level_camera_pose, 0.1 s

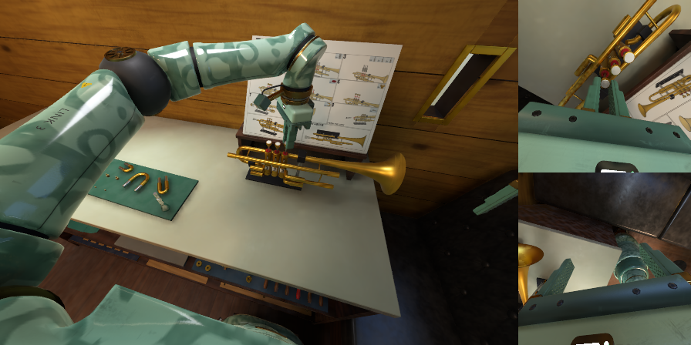R 423 285 110, 0 100 -1, 26 -1 -97, 110. L 81 313 395, 0 100 -1, -23 1 97, 15. Base. Head 15 48. Camera 525, 0 74 67, 100 0 0
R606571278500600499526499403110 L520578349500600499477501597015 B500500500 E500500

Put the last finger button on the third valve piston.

L520579349500600499477501597009 E499500
